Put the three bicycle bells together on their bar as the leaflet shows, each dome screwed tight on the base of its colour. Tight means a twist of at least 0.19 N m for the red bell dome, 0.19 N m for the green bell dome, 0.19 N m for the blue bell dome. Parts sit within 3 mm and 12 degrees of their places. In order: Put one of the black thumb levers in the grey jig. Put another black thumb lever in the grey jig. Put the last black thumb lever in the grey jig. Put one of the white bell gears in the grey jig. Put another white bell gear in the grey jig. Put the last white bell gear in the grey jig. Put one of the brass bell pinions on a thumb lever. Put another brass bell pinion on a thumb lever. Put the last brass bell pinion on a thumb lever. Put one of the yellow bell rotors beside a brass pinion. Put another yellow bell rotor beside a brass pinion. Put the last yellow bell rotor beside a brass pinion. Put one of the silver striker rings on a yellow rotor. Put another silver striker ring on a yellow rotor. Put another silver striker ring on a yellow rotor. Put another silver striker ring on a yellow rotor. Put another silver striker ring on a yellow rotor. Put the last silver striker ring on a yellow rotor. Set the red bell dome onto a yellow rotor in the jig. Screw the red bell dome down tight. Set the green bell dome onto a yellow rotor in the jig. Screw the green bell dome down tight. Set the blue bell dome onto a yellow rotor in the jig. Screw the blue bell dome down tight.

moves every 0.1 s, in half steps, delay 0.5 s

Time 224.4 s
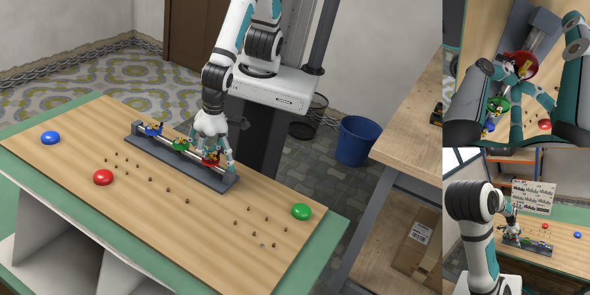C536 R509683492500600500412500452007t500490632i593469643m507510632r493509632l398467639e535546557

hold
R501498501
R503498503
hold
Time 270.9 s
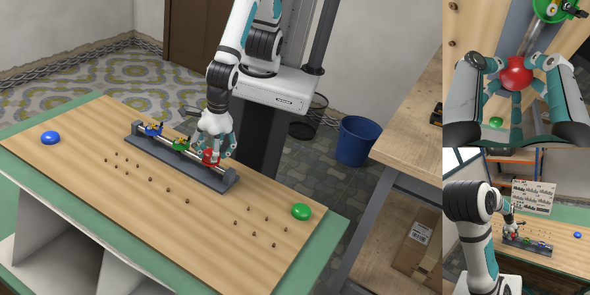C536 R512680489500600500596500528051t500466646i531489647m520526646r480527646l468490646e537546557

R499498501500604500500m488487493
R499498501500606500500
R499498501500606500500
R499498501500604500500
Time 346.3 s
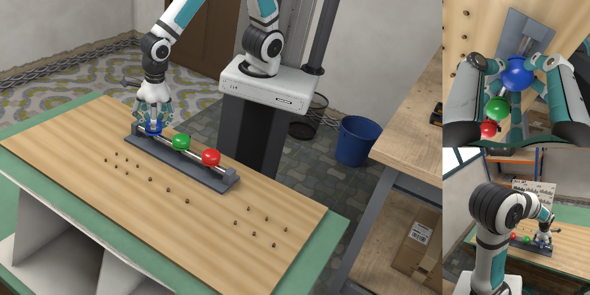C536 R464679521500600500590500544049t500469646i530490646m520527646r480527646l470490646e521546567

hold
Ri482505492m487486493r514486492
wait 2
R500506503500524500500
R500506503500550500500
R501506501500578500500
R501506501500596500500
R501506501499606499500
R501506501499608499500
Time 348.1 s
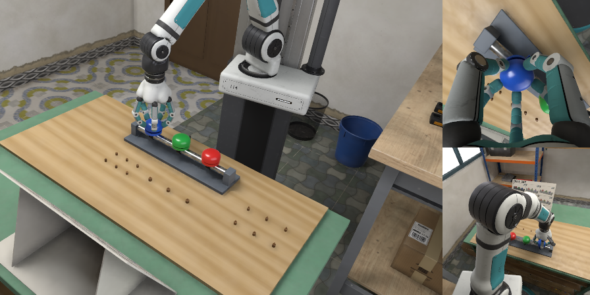C536 R464679521500600500559500419049t500469646i530490646m520527646r481527646l470491646e521546567

R500506500499606499500
R499506501499606499500
R500506503500608500500
R501506501501608499500
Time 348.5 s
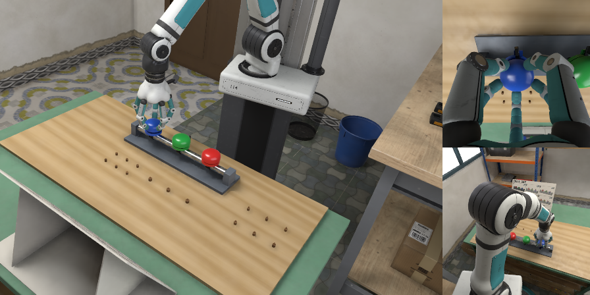C536 R464679521499600500484500401049t500469646i530490646m520527646r481527646l470491646e522546567

R501506501500608500500
R501506501500608500500
R503506503499606499500
R501506501499606499500
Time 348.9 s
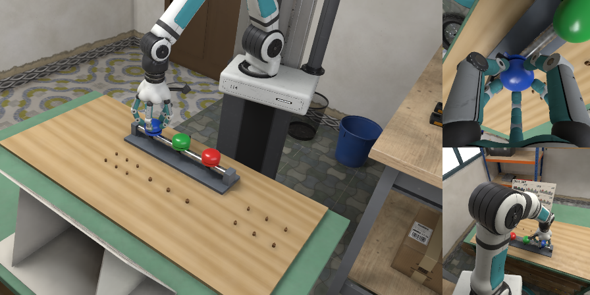C536 R464679521500600500419499441049t500469646i530491646m520527646r481527646l470491646e521546567

R500506503500608500500
R500506503500608500500
R501506501500608500500
R501506501499608499500
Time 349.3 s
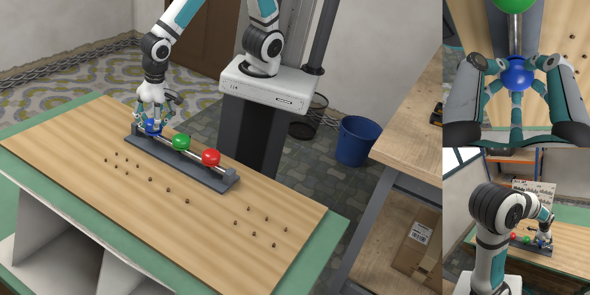C536 R464679520499600500401499516049t500469646i530491646m520527646r481527646l470491646e521546567

R501506501499608499500t500512495m486486492l516503494
R501506501500608500500
R501506501501606499500
R501506501500602500500
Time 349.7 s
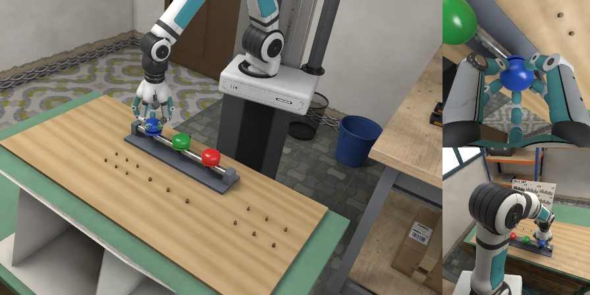C536 R464679521499600500441500581049t500469646i530491646m520527646r481527646l470491646e521546567

R501506501500586500500
R501506501500564500500
R501506501500534500500
R501506501500512500500
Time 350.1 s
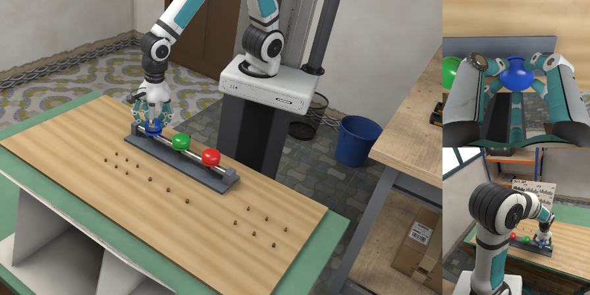C536 R464679521500600500516500599050t500469646i530491646m520528646r481527646l470491646e521546567

Rl516505493
hold
R501498501
hold
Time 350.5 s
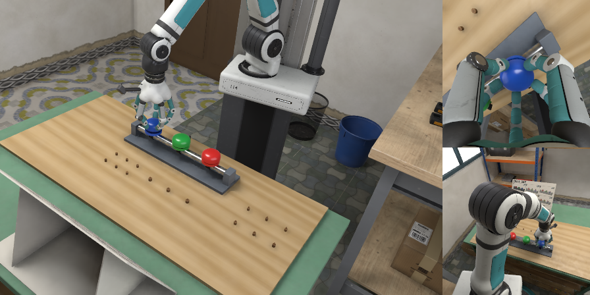C536 R464679520499600500566501575049t500469646i530491646m519527646r480527646l470490646e521546567

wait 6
Ri483505493m488486493l515506494
R501500501500498500500t500506498i492503497m494493497r507493497l507503497
R502502504500496500500t500499500i500501500m499500500r500500501l500499500
R502502504500492500500i501500500m500501500r500501500
R503502503500486500500m500501500r500501500l499500500
R501502501500472500500t500500499m501501500
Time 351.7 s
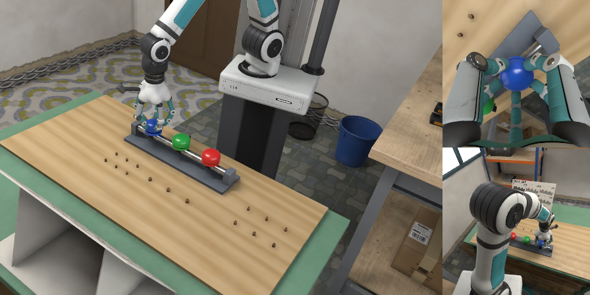C536 R464680520500600500567500574049t500469646i530491646m519527646r480527646l470490646e521546567

R500502503500456500500t500499500i501500500m501501500r500502500l498501500
R500502503500430500500t500495500i505498500m503504500r497505500l495499500
R501500501500406500500t500493500i506497500m503504500r497505500l494499500
R501500501500396500500t500495500i505497500m502502500r498503500l494499500
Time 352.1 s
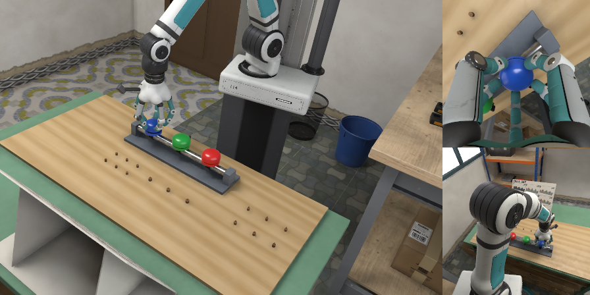C536 R464680521500600500563500578053t500467647i532490647m520529646r479528647l469489646e521546567

R500498503500396500500t500498500i502499500r500501500l497500500
R500498503500396500500l499500500
R500498500500394500500r501499500l501500500
R500500500500394500500
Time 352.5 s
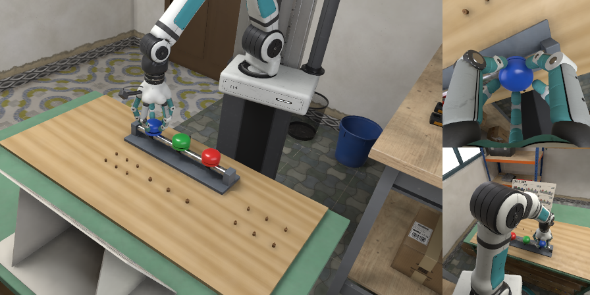C536 R464680521500600500518500598061t500462646i536489647m522532646r477532647l464488646e521546566

R500500503500394500500
R500498503499396499500
R500498500499396499500
R500498500500394500500
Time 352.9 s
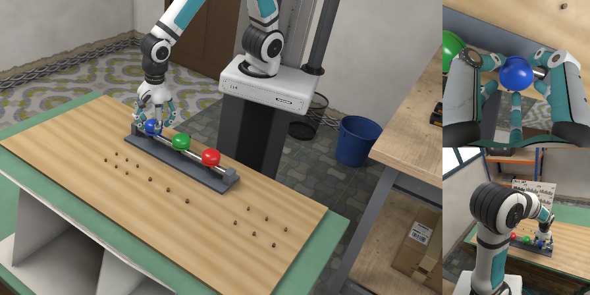C536 R464680521500600500444500583064t500460646i538488647m523532646r477533647l462488646e521546566

R501500501500394500500
R500498503500396500500
R500498503500396500500
R501498501500394500500
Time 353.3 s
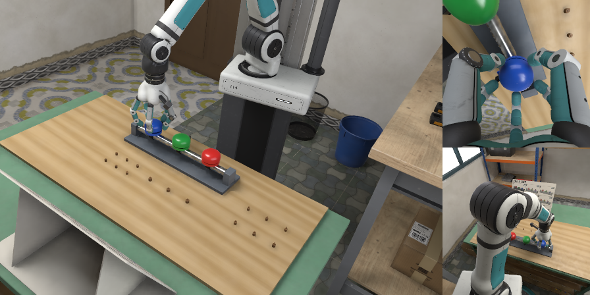C536 R464680521500600500402500520063t500460646i538488647m523532646r477532647l462488646e521546566

R501500501500394500500
R500500500500396500500
R499498501500396500500
R500498503500394500500
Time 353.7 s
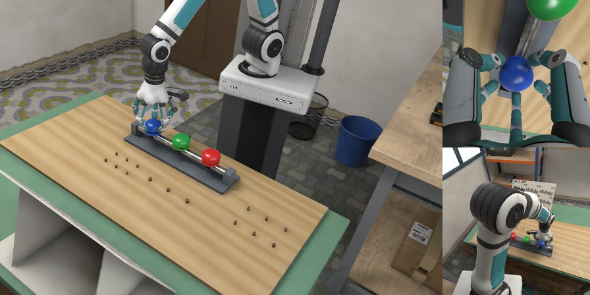C536 R464680521500600500416500445063t500460646i538488647m523532646r477532647l462488646e521546567

R501498501500394500500
R501498501500396500500
R501498501499396501500
R500500503499394501500
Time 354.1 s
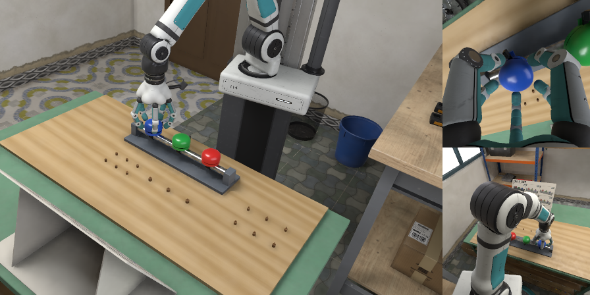C536 R464680521500600500479500402063t500460646i538488647m523532646r477532647l462488646e521546566

R499500501500394500500
R500498500500396500500
R501498501500396500500
R501498501500394500500
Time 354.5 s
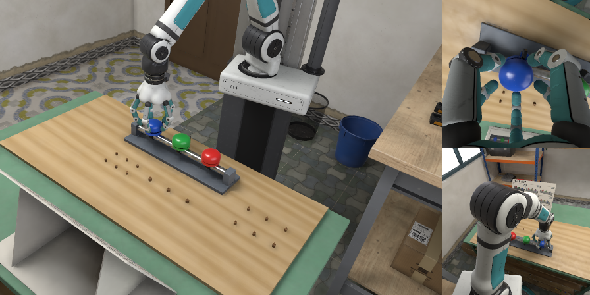C536 R464680521500600500554500416063t500460646i538488647m523532646r477532647l462488646e521546567

R500498503500398500500
R500498503500416500500
R500500503500440500500
R500500500500468500500
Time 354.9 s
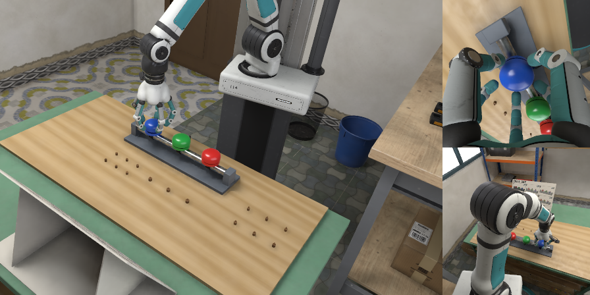C536 R464680521500600500598500478063t500460646i538488647m523532646r477532647l462488646e521546567

hold
R501498501
hold
hold
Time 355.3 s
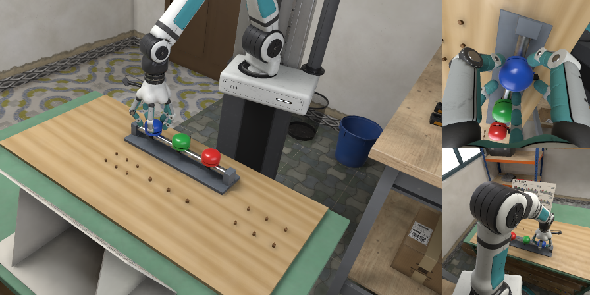C536 R464680521500600500592500539063t500460646i538488647m523532646r477532647l462488646e521546566

hold
R500498503499504501500t500503500i496501500m498497500r502497500l503501500
R500498503499508501500t500505500i495501500m497496500r503495500l504501500
R501498501500516500500i495501500r503495500l504501500
R500498500500526500500t500505500i495502500m497496500r503495500l504501500
R500500500500546500500t500499500i495502500m497496500r501499500l504502500
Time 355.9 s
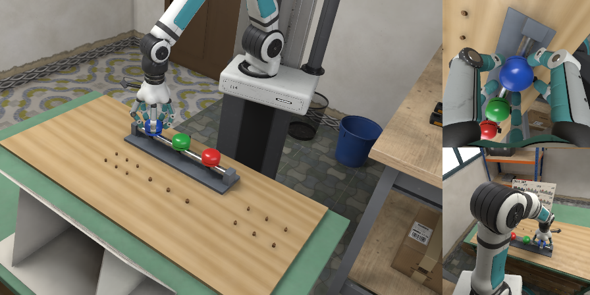C536 R464680521500600500590500543063t500460646i538488647m523532646r477532647l462488646e521546566

R499500501500564500500t500499500i499500500m500501500l504502500
R499500501500582500500t500504499i495502498m497496498r504494498l504501499
R501500501500598500500t500510497i488504495m493490495r508488494l511503495
R501500501500604500500t500514495i482506492m488484492r512482491l517505492
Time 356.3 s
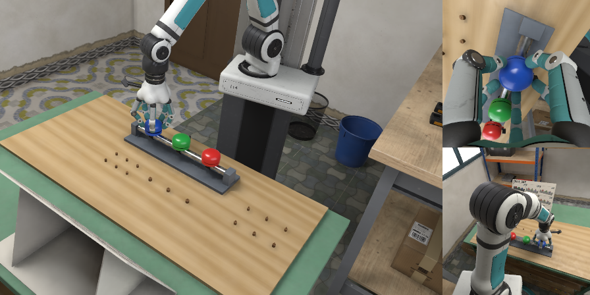C536 R464680521500600500595500532054t500465647i533489647m521528647r480528647l466489646e521546567

R501500501500604500500t500513495i482507492r512483491l517505492
R499498501500604500500
R499498501500606500500
R499500501500606500500
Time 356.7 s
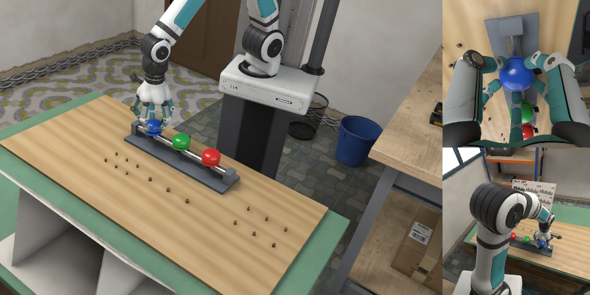C536 R464680521500600500597500474052t500466646i532489647m521527646r481527647l468490646e521546566

R501498501499604501500
R501498501499604501500
R500500503499606499500
R499498501499606499500
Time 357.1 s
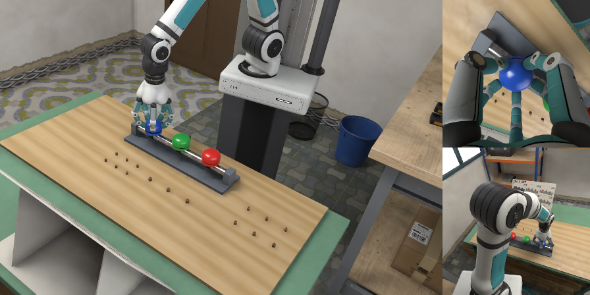C536 R464680521500600500551500414050t500467646i531489646m520526646r481527646l469490646e521546566

R500498500500604500500
R501498501500604500500
R501498501500604500500m488487493
R500498503500606500500
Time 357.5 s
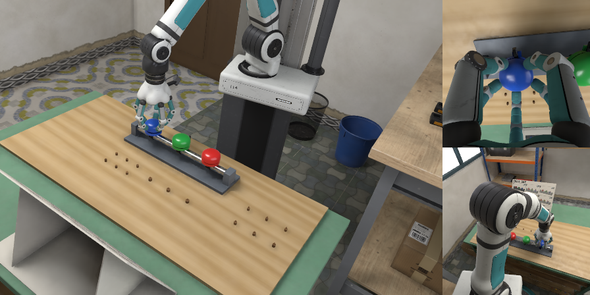C536 R464680521500600500476500403050t500467646i531489646m520526646r481527646l469490646e521546567

R501498501500606500500
R501498501500604500500
R501498501500604500500
R501498501500604500500
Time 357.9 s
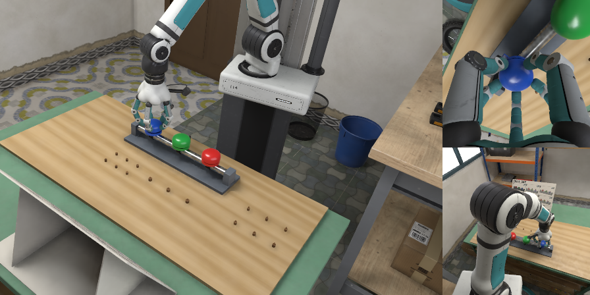C536 R464680521500600500415500447050t500467646i531489646m520526646r481527646l469490646e521546566

R500498503500604500500
R501498501500606500500
R501498501500606500500
R501498501500604500500
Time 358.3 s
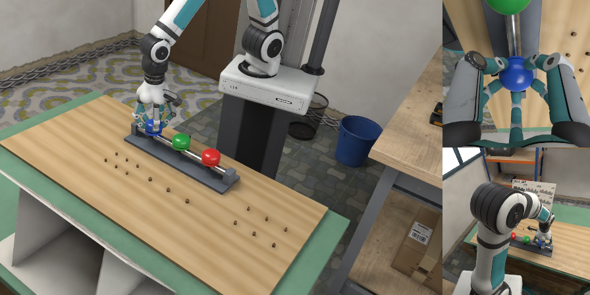C536 R464680521500600500402500522050t500467646i530489646m520526646r481527646l469490646e521546566

R501498501500604500500
R501498501500606500500
R501498501500606500500
R501498501500604500500
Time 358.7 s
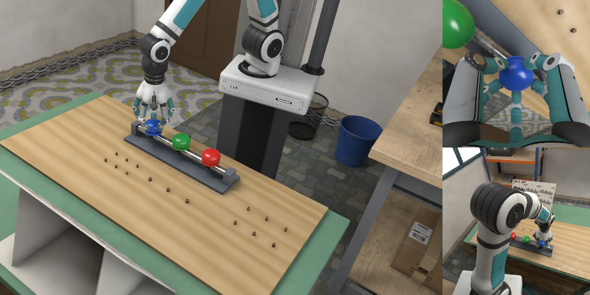C536 R464680521500600500446500584050t500467646i531490646m520526646r481527646l469490646e521546566

R501498501500590500500
R500498500500570500500
R500498500500542500500
hold
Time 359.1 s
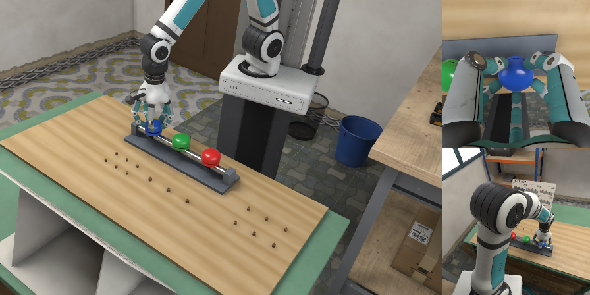C536 R464680521500600500520500598050t500467646i531490646m520526646r481527646l469490646e521546567

hold
R501498501500498500500t500511496i485506494m488489494r511486493l515504495
R501498501500496500500t500505498i493503497m495495497r505493497l507502497
R501498501500492500500t500499500i500499500m501500500r501500500l500501500
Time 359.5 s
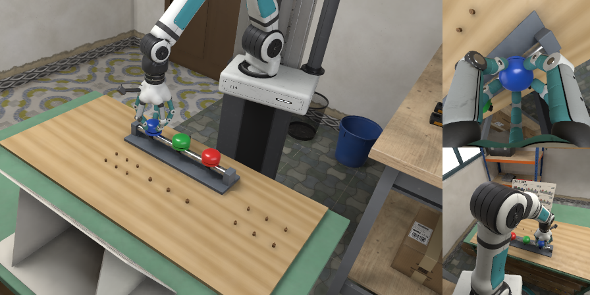C536 R464680521500600500566500575050t500467646i531490646m520526646r481527646l469490646e521546566

R501498501500486500500r500501500l499500500
R501498501500472500500i501500500m501500500
R500500500500456500500t500499500m500501500r500501500l499500500
R499500501500430500500t500498500i501500500m501502500r499501500l498500500
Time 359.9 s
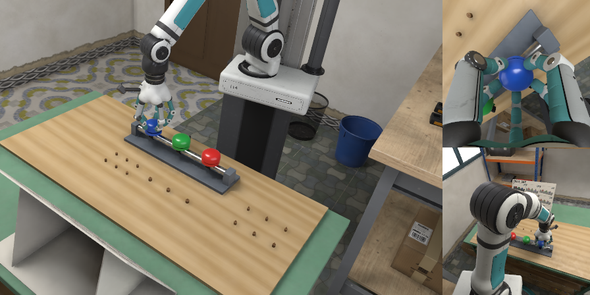C536 R464680521500600500566500575050t500467646i531490646m520527646r481527647l469490646e521546566

R500500503500408500500t500496500i503498500m502503500r498503500l496499500
R500498503500396500500t500497500i504498500l497499500
R501498501500394500500t500499500m501501500
R501498501500394500500t500499500m500501500r499502500l499499500
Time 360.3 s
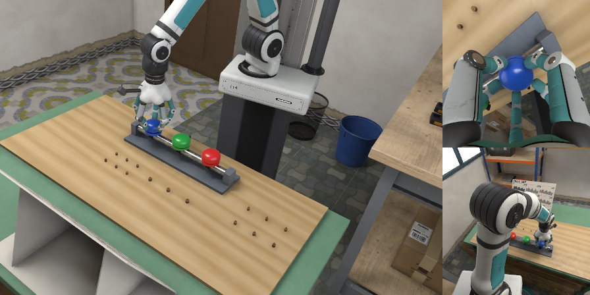C536 R464680521500600500550500587054t500465646i533489647m521528646r480528647l467490646e521546566

R501498501500396500500m500501500
R499498501500396500500l499499500
R499500501500394500500
R500500503500394500500
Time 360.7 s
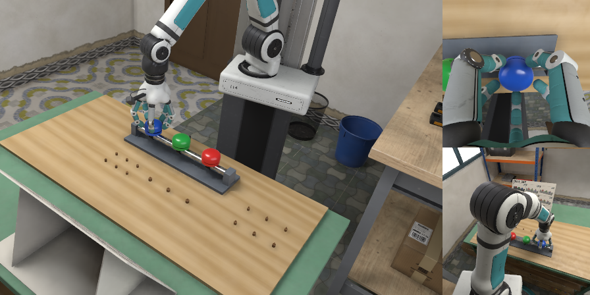C536 R464680521500600500480500598060t500462646i536488647m523531646r478531647l464489646e521546566

R501498501500396500500
R501498501500396500500
R500498500500394500500
R499498501500394500500
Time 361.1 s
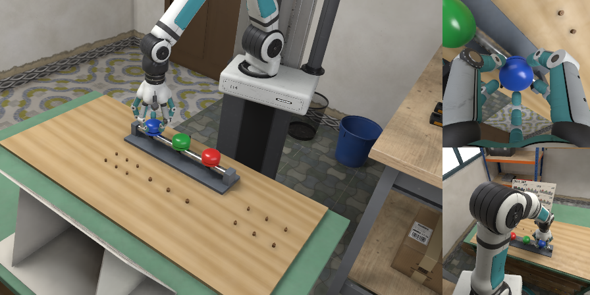C536 R464680521499600500417499555062t500461646i537487647m523531646r477532647l463488646e521546566

R500498503500396500500
R501500501500396500500
R501500501500394500500
R500498500500394500500
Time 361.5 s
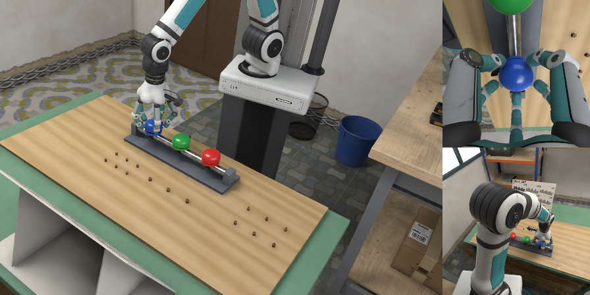C536 R464680521499600500402499481062t500461646i537487647m523532646r477532647l463488646e521546567

R500498503500396500500
R500498503500396500500
R501498501501394501500
R500498500501394501500
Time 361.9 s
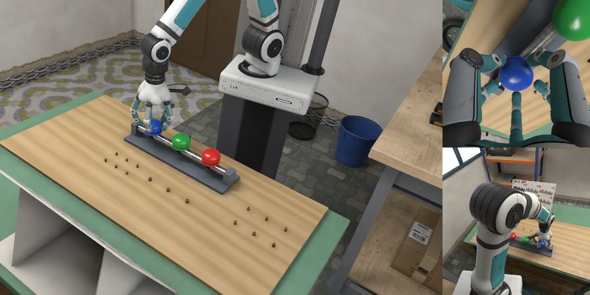C536 R464680521500600500444500417062t500461646i537487647m523532646r477532647l463488646e521546567

R500500500500394500500
R500500503500396500500
R500498503500396500500
R501498501500394500500
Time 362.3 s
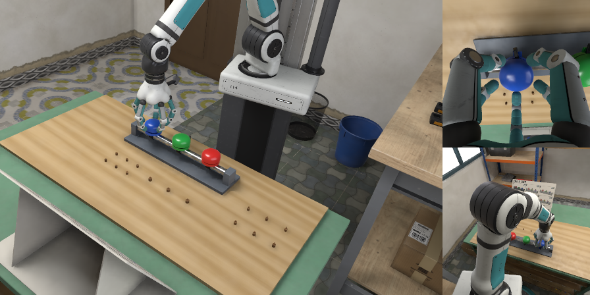C536 R464680521500600500518500402062t500461646i537487647m523532646r477532647l463488646e521546567

R501498501500394500500
R501500501500396500500
R500498503500400500500
R499498501500416500500
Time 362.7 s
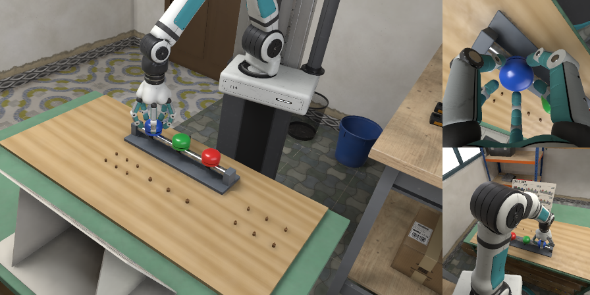C536 R464680521500600500582500443062t500461646i537487647m523532646r477532647l463488646e521546566

R500498500500440500500
R501500501500468500500
hold
hold
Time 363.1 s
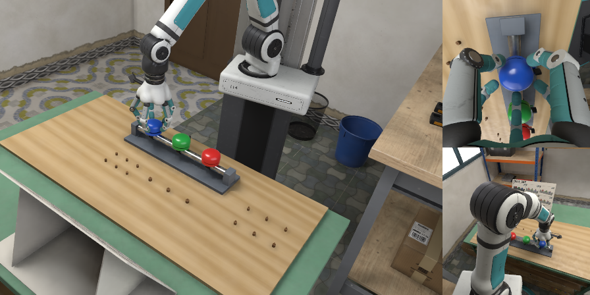C536 R464680521500600500599500516062t500461646i537487647m523532646r477532647l463488646e521546566

hold
R500498503499504501500t500503500i497502500m498498500r502496499l503501500
R501498501500508500500t500504500i495502500m497496500r503495499l504501500
R500498500499516499500t500504500r503495500l504501500
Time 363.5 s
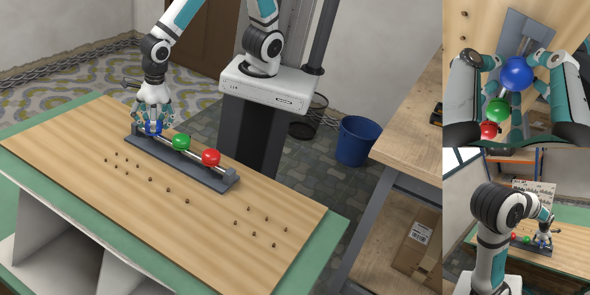C536 R464680521500600501590500543062t500461646i537487647m523532646r477532647l463488646e521546566

R500498500499526499500t500504500i495502500m497496500r503496500l504501500
R500498503500546500500t500504500i499500500m499499500r502496500l504501500
R501500501500564500500t500502500i499501500r500499500l502501500
R501500501500584500500t500504498i492503497m496494497r505493497l507502497
R500500503500598500500t500509496i485506493m491488494r509487493l513504494
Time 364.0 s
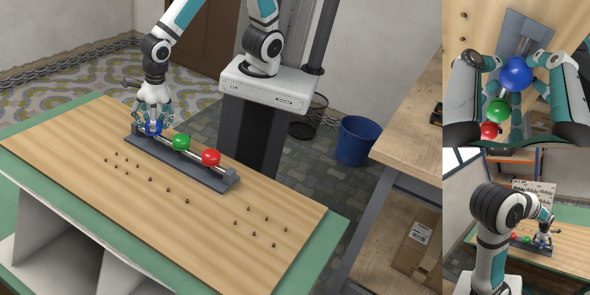C536 R464680521500600500592500539056t500464646i534489647m521529646r479529646l465489646e521546566

R501500501500602500500t500512495i481508491m489484492r511483491l518506492
R501498501500604500500
R501498501500606500500m490486493l516506493
R500498500500606500500r510485493
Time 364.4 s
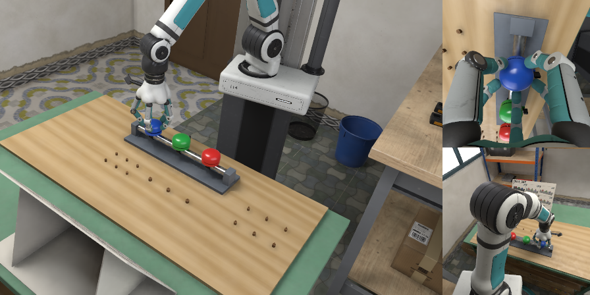C536 R464680521500600500600500502052t500466647i533488647m521528647r481528647l467489647e521546567

R500498500500604500500i483508493
R500498503500604500500
R500498503500604500500
R501498501499606499500
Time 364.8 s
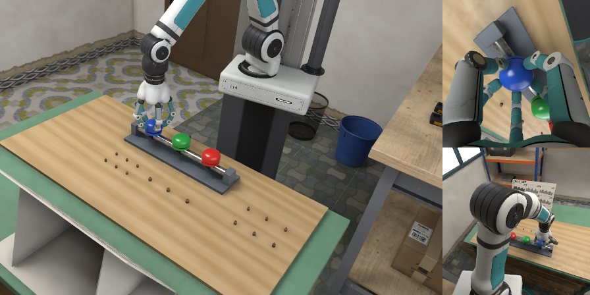C536 R464680521500600500574500432049t500468646i531489646m519526646r481526646l469490646e521546567

R500498500499606499500
R500498500500604500500
R500498500500604500500
R501498501500604500500
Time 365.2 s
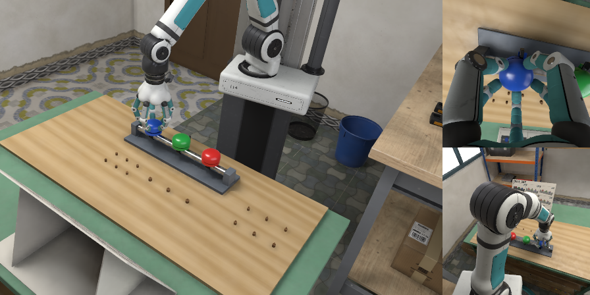C536 R464680521500600500505500400049t500468646i531489646m519526646r481527646l469490646e521546566

R501498501500606500500
R500498500500606500500
R499498501500604500500
R500498503500604500500
